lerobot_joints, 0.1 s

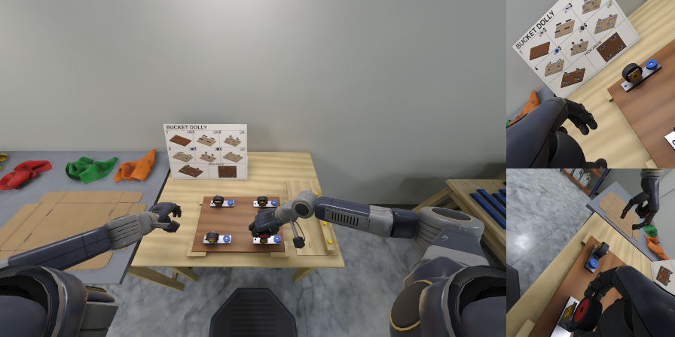R joints 48 62 -116 99 81 -40 -41, 354 -42 96, 1 0 -100, 1 100 0, 44, tips 15 16 124, 24 76 125, 6 76 125, -10 43 55, -22 42 50. L joints 87 81 -130 118 19 -39 70, 381 302 138, 0 0 -100, -100 0 0, 42, tips 15 -18 124, 24 -75 125, 6 -76 125, -10 -40 66, -21 -40 59. Torso joints 698. Base. Head 0 49. Camera 111 1 757, 66 0 -75, 0 -100 0
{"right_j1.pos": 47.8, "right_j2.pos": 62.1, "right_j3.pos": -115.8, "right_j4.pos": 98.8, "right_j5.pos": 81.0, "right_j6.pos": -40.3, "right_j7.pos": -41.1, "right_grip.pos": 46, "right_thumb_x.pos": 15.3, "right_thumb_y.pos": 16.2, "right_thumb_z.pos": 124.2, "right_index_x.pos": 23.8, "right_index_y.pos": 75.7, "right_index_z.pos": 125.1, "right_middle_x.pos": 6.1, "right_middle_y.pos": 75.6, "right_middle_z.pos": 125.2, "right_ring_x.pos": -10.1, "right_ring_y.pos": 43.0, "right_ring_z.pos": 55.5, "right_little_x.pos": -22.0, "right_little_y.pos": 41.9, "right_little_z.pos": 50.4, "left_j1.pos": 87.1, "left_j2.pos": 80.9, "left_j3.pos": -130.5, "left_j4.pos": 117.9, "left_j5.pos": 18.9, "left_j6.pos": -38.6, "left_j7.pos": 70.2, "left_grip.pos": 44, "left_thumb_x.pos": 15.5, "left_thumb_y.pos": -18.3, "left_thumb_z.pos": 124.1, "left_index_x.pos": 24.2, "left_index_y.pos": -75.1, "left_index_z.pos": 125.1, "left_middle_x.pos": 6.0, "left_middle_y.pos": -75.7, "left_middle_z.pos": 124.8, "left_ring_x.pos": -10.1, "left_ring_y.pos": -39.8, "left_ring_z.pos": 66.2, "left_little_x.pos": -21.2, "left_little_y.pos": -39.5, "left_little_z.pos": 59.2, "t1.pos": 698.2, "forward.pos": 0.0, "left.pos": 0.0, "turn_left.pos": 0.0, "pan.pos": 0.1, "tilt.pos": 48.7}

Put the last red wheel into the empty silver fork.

{"right_j1.pos": 47.7, "right_j2.pos": 61.8, "right_j3.pos": -116.0, "right_j4.pos": 98.4, "right_j5.pos": 80.8, "right_j6.pos": -40.1, "right_j7.pos": -41.4, "right_grip.pos": 31, "right_thumb_x.pos": 17.0, "right_thumb_y.pos": 36.2, "right_thumb_z.pos": 120.5, "right_index_x.pos": 22.8, "right_index_y.pos": 65.4, "right_index_z.pos": 123.3, "right_middle_x.pos": 5.5, "right_middle_y.pos": 64.3, "right_middle_z.pos": 122.2, "right_ring_x.pos": -10.2, "right_ring_y.pos": 43.2, "right_ring_z.pos": 55.4, "right_little_x.pos": -21.3, "right_little_y.pos": 41.0, "right_little_z.pos": 50.9, "left_j1.pos": 87.1, "left_j2.pos": 80.9, "left_j3.pos": -130.5, "left_j4.pos": 117.9, "left_j5.pos": 18.9, "left_j6.pos": -38.6, "left_j7.pos": 70.2, "left_grip.pos": 44, "left_thumb_x.pos": 15.3, "left_thumb_y.pos": -18.2, "left_thumb_z.pos": 124.1, "left_index_x.pos": 24.2, "left_index_y.pos": -74.9, "left_index_z.pos": 125.1, "left_middle_x.pos": 6.0, "left_middle_y.pos": -75.6, "left_middle_z.pos": 124.8, "left_ring_x.pos": -10.1, "left_ring_y.pos": -39.9, "left_ring_z.pos": 65.6, "left_little_x.pos": -20.9, "left_little_y.pos": -39.5, "left_little_z.pos": 59.2, "t1.pos": 698.2, "forward.pos": 0.0, "left.pos": 0.0, "turn_left.pos": 0.0, "pan.pos": 0.0, "tilt.pos": 48.6}
